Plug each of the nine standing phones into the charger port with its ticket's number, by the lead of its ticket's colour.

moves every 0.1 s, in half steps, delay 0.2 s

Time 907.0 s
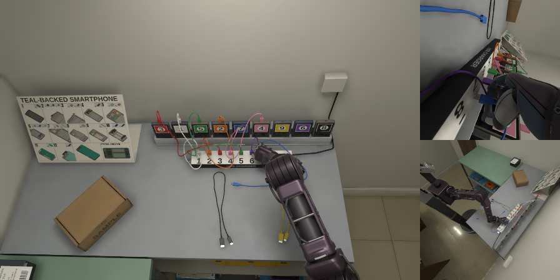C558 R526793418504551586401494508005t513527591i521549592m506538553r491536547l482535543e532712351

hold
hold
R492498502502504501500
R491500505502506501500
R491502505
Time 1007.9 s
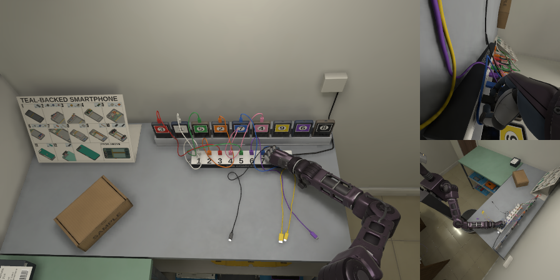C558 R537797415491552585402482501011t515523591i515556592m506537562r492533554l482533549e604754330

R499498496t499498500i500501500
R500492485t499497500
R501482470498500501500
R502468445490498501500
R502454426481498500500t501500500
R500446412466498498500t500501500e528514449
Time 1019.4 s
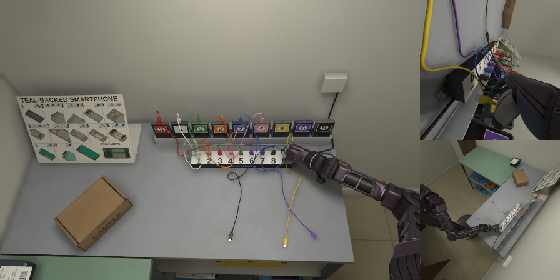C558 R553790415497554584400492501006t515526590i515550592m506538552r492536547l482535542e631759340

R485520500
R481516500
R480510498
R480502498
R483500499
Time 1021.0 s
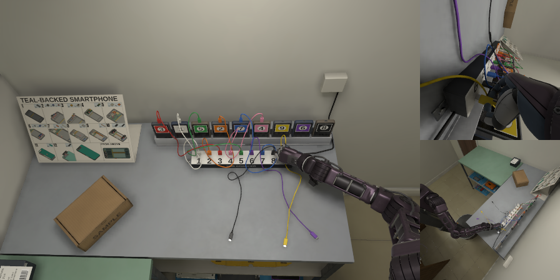C558 R547794415497553585400492502006t515526590i515550592m506538552r492536547l482535542e624763339

hold
hold
R499502498t503521488i504480486m500499501r500500501l500499501
R501502496t505529478i507473476
R501504498499500504500t505531476i507472474
R503508497500500506500i507472473r500501500
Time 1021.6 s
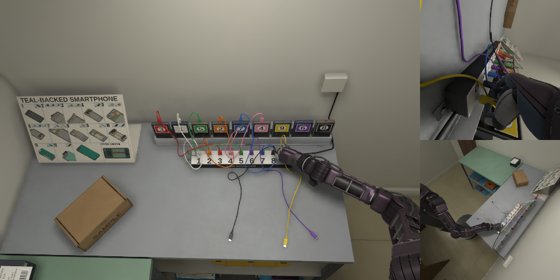C558 R547795415497553585400492502006t514526590i515550592m506538553r492536547l482535543e624764339

R504510499500500508500t506531475m500501499r500501499l500501499
R504512499500500506500i508469472
R504514499499500504500t507528476i508468471
R502514499
R500512500
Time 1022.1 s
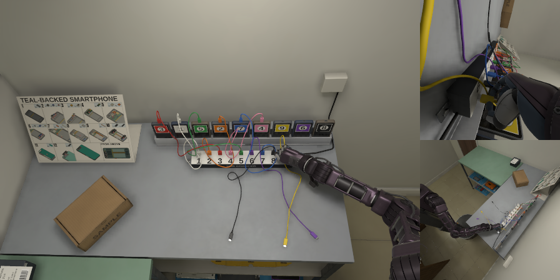C558 R547795415494552585401487501003t513530590i515554592m506538553r492536547l481535543e624765337

hold
hold
R502512499499494498500
R504516499499488498500
R504516501499486498500
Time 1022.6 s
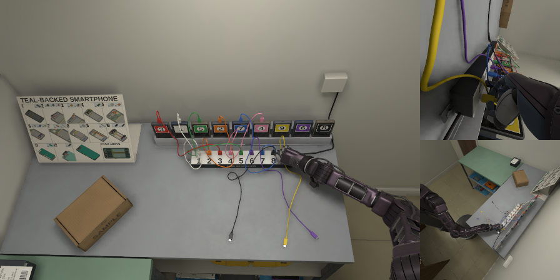C558 R548796415493552585401485501003t512532589i515556593m506538552r492536547l481535542e624765337

R504516499499494498500t508525479i509465470
R499512498499510498500
R499510496500524500500t507523481
hold
R499508498499506498500
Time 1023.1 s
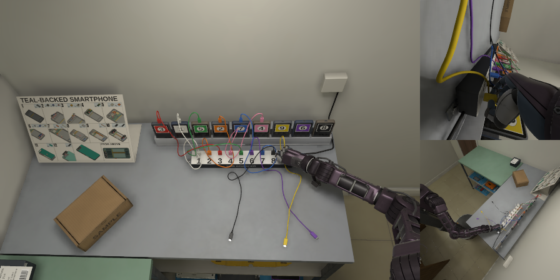C558 R548798415491552585401485499001t512534587i514557593m506538552r492536547l481535542e626763339

R499508498499498498500
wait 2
R501508498
hold
R503510497499508498500
R503512497499514498500
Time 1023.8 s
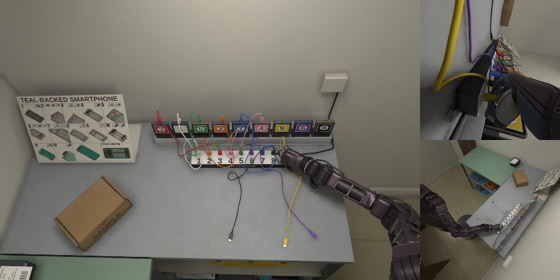C558 R548798415495552585401485503001t511534587i514557592m506538552r492536547l481535542e624767335

R501512498499514498500
R501512498499506498500
R502512499499490498500
R504512499499476498500
hold
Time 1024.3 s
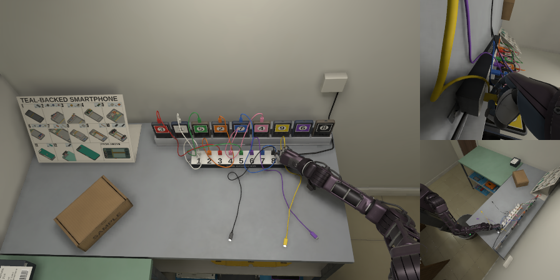C558 R549798415501552585402485510001t511534587i514557592m506538552r492536547l481535542e621771332

R504514499498496499500
hold
hold
hold
R501504498
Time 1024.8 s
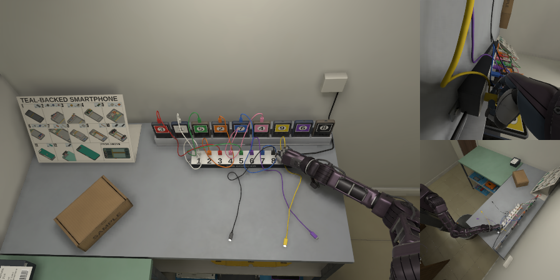C558 R549798415493552585401484501001t511534587i514557592m506538552r492536547l481535542e624766336

R499496498
hold
R499496498
hold
hold
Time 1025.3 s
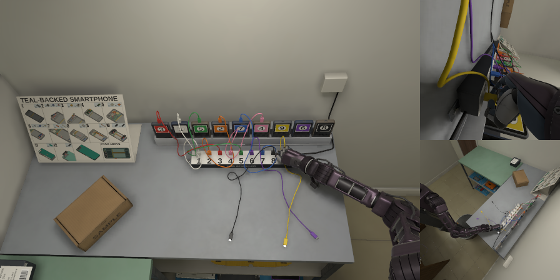C558 R549798415493553585401485501001t512534587i514557592m506538552r492536547l481535542e625766336

R497498497t507521484i508467475m500499501r500500501l500499501
R493500498t505510495i505476487m500499504r500500503l500500502
Rt502495502i501492497m500499507r500499505l501498505
Rt502490503i500499499m499501506r500498504
Rt502492502m499500505r500499503
Rt502493501i500502499m500499504
Rt500498500m500499503r500500502l500500501
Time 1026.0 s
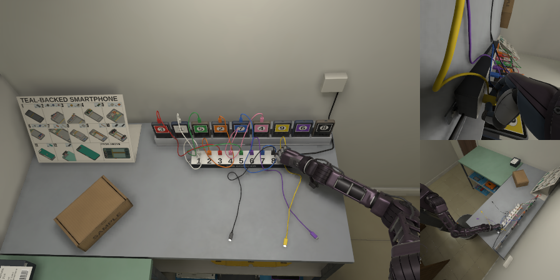C558 R548798415493553585401486501007t514526590i514555592m505537559r492535552l482533547e624766336

Rl500500501
Rr500500502l500500501
Rt500501500i500499500l500500501
R500496492r500500501l500500501
R500488479
R502474458496502499500r500499501
R503458434487502500500i500498500l501500501e529506479
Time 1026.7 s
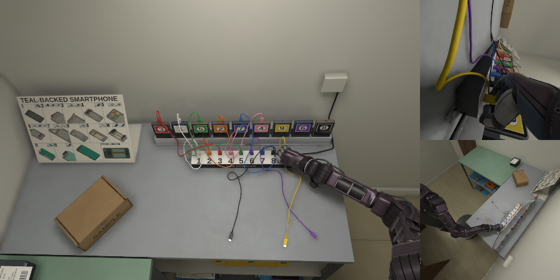C558 R548798415493553585401486501010t515523590i514556592m505536562r492535554l482533549e624766336

R501446414475502501500i500499500
R496438399459502502500
R494450391446504502500
R491474390440504504500
R491500390439506504500
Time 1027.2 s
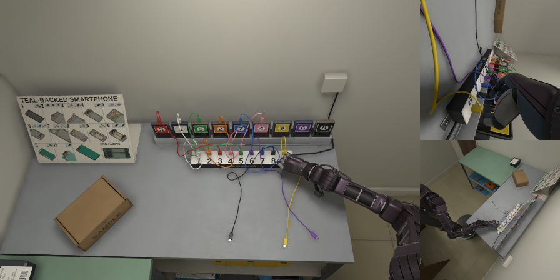C558 R548788399494565576401485505009t515524591i514555592m505536563r492534555l482533550e632766332

R490516392440506504500
R487522391440504502500
R488524393440504504500
R489526395440504504500
R488526393440504504500e498510488
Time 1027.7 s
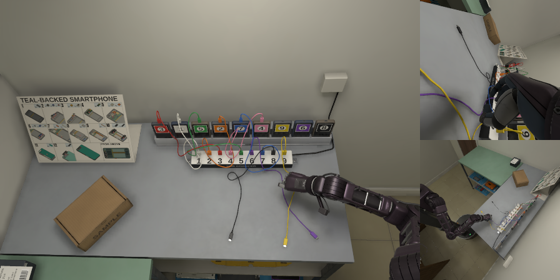C558 R547788374494591541402487516009t515524591i514555592m505536563r492534556l482533550e633766332

R487526391440504502500e504502493
R491526394440506502500e504508486
R491532402444504502500
R491540417453504504500
R494544441467502502500
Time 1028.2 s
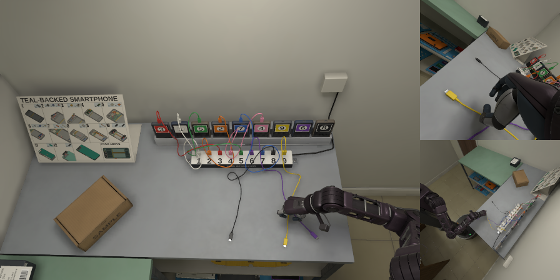C558 R544795344492599488403495525009t515524591i514555592m505536563r492534556l482533550e633768328

R496542468482502501500
R498532488
R499518496
hold
hold
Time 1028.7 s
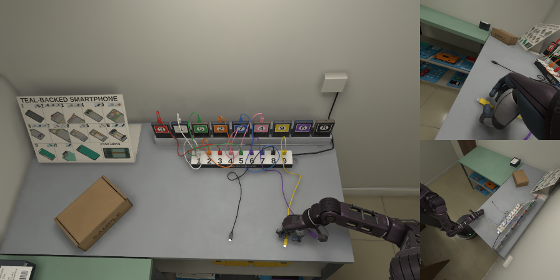C558 R543804331490593464404500528009t515524591i514555592m505536563r492534556l482533550e633773321

hold
R494508500
R490518501
R490524501
R491526499
R496524499
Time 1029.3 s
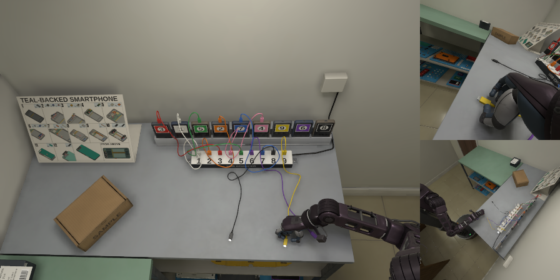C558 R542807331490593464404500528009t515524591i514555592m505536563r492534556l482533550e632774321

R498520499
R499512498
hold
Rt499499501
Ri500501501
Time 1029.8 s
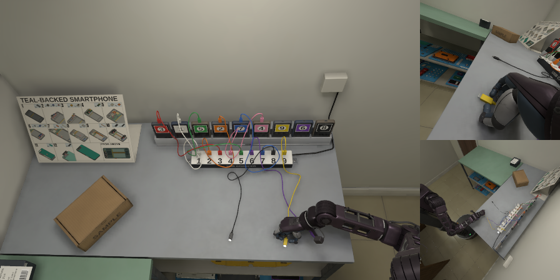C558 R541810331489593464404499528009t515524590i515555591m505536563r492534556l482533550e631775320

Rt498499502
Rt499504501i500496501
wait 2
Rt499503501i500496501
hold
Rt498497501i500496501
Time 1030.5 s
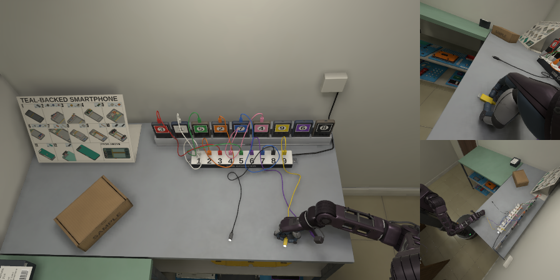C558 R541811331489593465404499528005t516527590i515552591m505536563r492534556l482533550e631775320

Rt499500500i500499500
Rt499504498i501496498m500500498r500500498l500500498
Rt499509496i501493496m500500497
Rr500500497l500500498
R501504498t500509497i502492497m500500497l500500498
R501498498r500500498
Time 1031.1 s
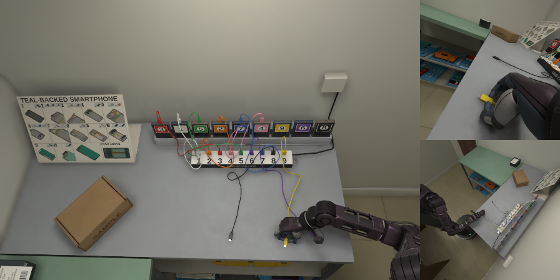C558 R541811331489593465404499528003t516527589i515549590m505536561r492534554l482533549e631775320

R499490498i501491496m500500497r500500498l501500498
R499478496
R499470496t500506498i500493497m500500497r500500498l500500498
R499468496t500504499i501496498r500500498
R499476498m500500498r500500498l500500498
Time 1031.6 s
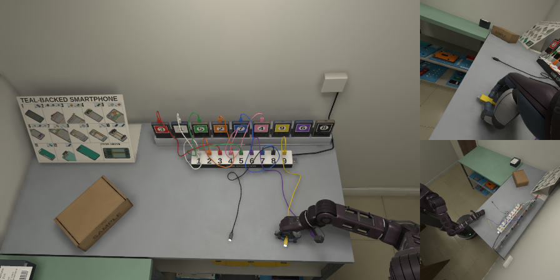C558 R541808331489593464404500528002t515528590i515549591m505536556r492534551l483533546e631775320

Rm500501498r500501498l500501499
hold
hold
R500488506504500499500
R500474519510498499500t501504498r499501500l500501499
R500456542524498497500
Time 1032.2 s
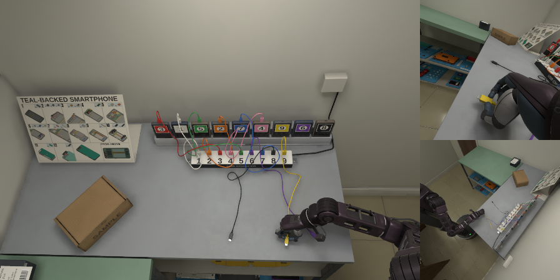C558 R541804331489593464404500528003t515528590i515549592m505537553r492534548l482534544e631773322

R500446563536496495500e500460554
R502440581546496494500e502444568
R501440592553494494500e499440565
R501438600557494495500
R502436602559494494500i500495498r500501499
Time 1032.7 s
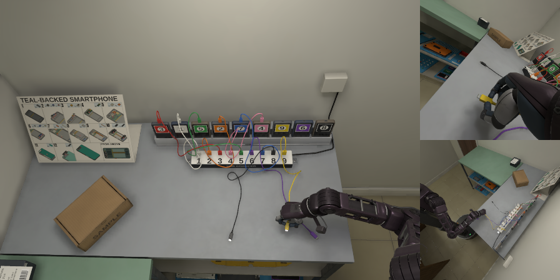C558 R542794344493599485403497525003t516528590i515549591m505537553r491535548l482535543e631766332

R503436604560494492500i500496498
R502438602560494492500t500505498i501495498
R502438602558494493500t500506498i501494497e492478521
R502438602559494494500t501507497i502493496
R502438602559494494500t501508496i502492495
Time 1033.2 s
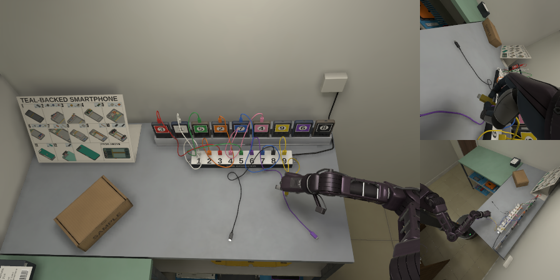C558 R543779371498594533402492517003t516528590i515549592m505537553r491536547l482535543e630755343

R503440604561494494500t501509496i502491495
R501446606558494493500
R503456612555496494500t501510496i501490495
R502476621549496495500
R503496625541496496500
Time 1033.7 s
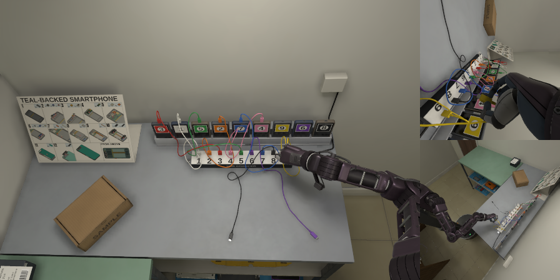C558 R544764398499568574401491507003t516528590i517549591m505537553r491536547l482535543e629750347

R503508618532496496500
R502512602525498499500
R500510575515498500500
R500510548506500500500
R501506523
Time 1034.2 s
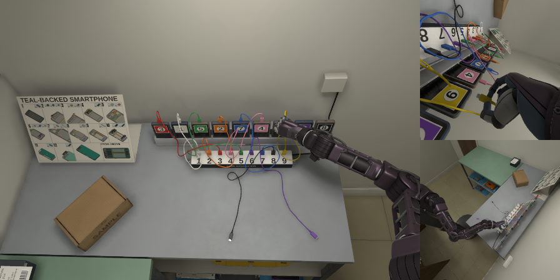C558 R545761428499541591400494502002t516528590i518549592m505537553r491536547l482535543e623746351

Rt501507497i499492496
Rt501504498i498495497
hold
hold
Ri501496498
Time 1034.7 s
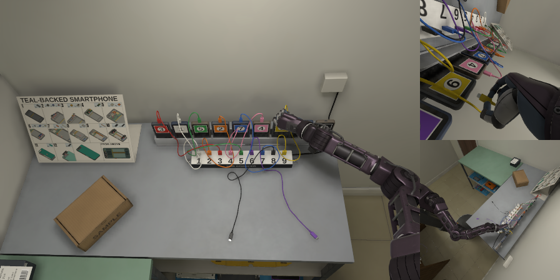C558 R545762435499539592400494501003t516528590i516549592m505537553r491536547l482535543e621744353

hold
R499500496
hold
hold
hold
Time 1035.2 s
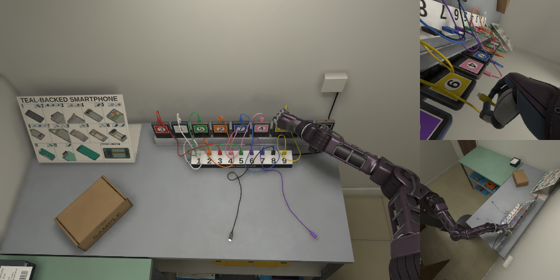C558 R545762434499539592400494502003t517528590i515549592m505537553r491536547l482535543e621744353

R499502496503500497500
R499504496505500494500
R499504498506500494500
R499504498506500494500
R499506498508500493500
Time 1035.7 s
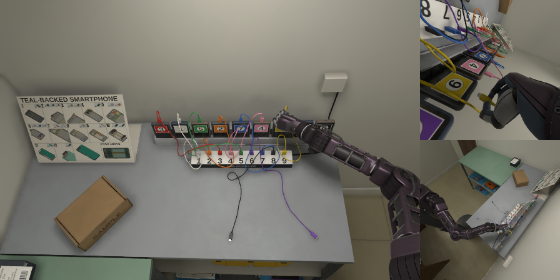C558 R545763434500537593400496501003t517528590i516549592m505537553r491536547l482535543e620745353

R499506496508498493500
R499504496506498494500
R499504498506500492500
R499504498506500492500
R499504498506500494500
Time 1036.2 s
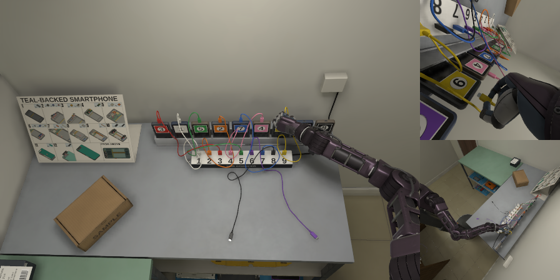C558 R545764434501532595400501500003t517528590i516549592m505537553r491536547l482535543e620746352

hold
hold
hold
R497502497
R497504497
R499506498
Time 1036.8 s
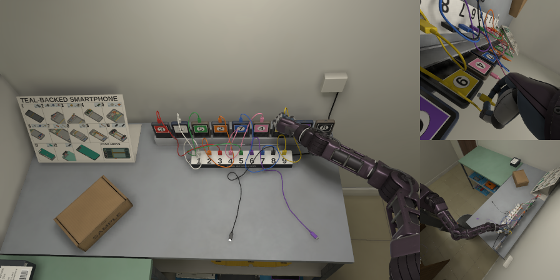C558 R545765434502528596400505501003t517528590i516549592m505537553r491536547l482535543e620747352

hold
R500504500
Rt500505498i501495497
Rt500506498i501494497
Rt500507497i501493496
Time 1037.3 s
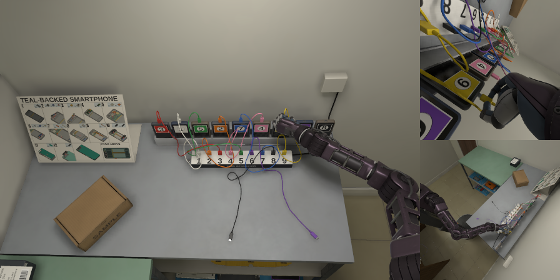C558 R545766434502528596400504501003t517528590i515549592m505537553r491536547l482535543e619748351

R499500498t500508497i501492496
Rt501516491i503485490m500500501r500500501l500500501
Rt503526482i506477481
R499502498501500502500t505530475i508473474
R501504498502500506500i508473473m500500499r500500499
R502508499500500508500t505530474i508472472l500500499
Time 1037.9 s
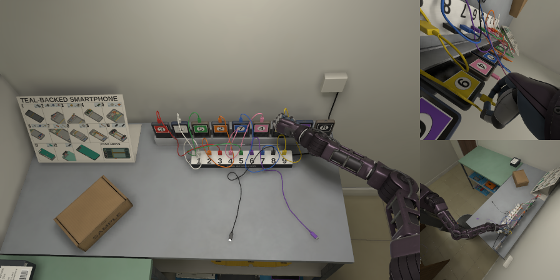C558 R545766434502528596400504501002t516528590i515549592m505537554r491536548l481535544e619748351

R502510499501500510500
R500512500500500508500
R500514500
R500512500499500502500
R498512501
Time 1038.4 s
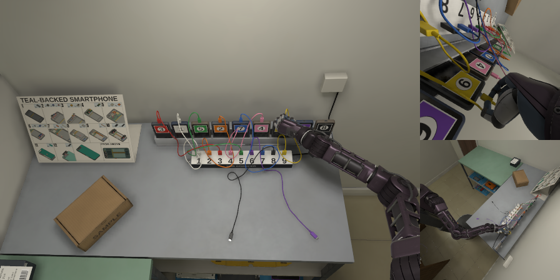C558 R546766434500527596400498500001t516530590i515550592m505537553r491536547l481535543e619751350

hold
hold
hold
hold
R498506499499502490500
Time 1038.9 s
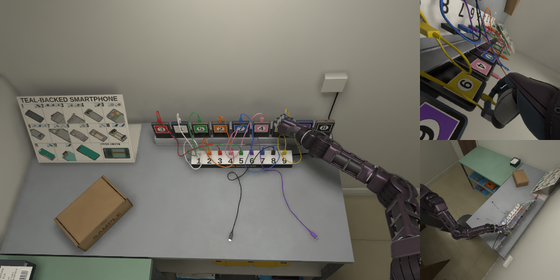C558 R546767434499528596400497500001t516530590i515551592m505537553r491536547l481535543e619752349

R496506499499502484500
R496508499500500485500
R498510499500500492500
hold
hold
R498510501t504528475i508470471
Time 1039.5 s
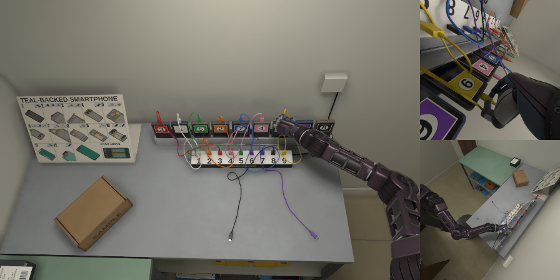C558 R546767434502528596400505501001t516530590i515551592m505537553r491536547l481535543e619749351

hold
hold
hold
R499502498
R497498497
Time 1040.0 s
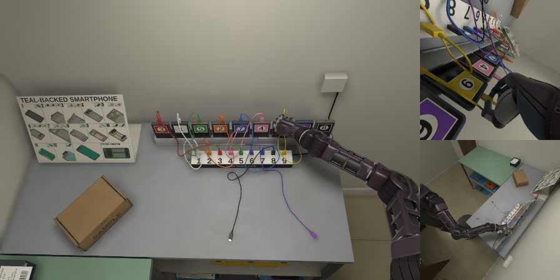C558 R545767434502528596400505501001t516531590i515551592m505537553r491536547l481535543e619749351

R497496497
hold
hold
Rt504525480i508471475m500501499r500501499
Rt503521484i507474479m500501498r500501498l500501499
Rt502517488i505477483
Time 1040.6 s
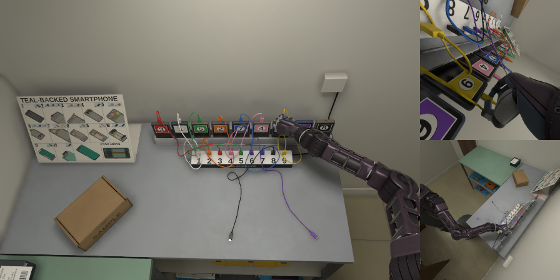C558 R545767434502529596400505501001t516531590i515551592m505537553r491536547l481535543e619748351

R497494497t502516489i505478485
Rt501516490i504480487
Rt501520487i505479484m500500501r500500501l501499500
Rt502523484i506477481l501499501
Rt502521487i505479484
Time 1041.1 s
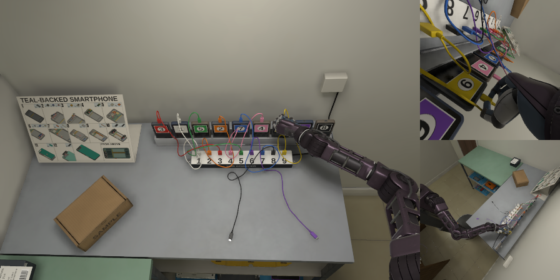C558 R545767434502529596400505501002t517529591i515549592m505538551r492537545l481536542e619748351

Rt501517490i504482488
Rt500506497i501493497
R497498497t500499500i500501500l500500499
Rt500497500i500504500
Rt500495500i500506500
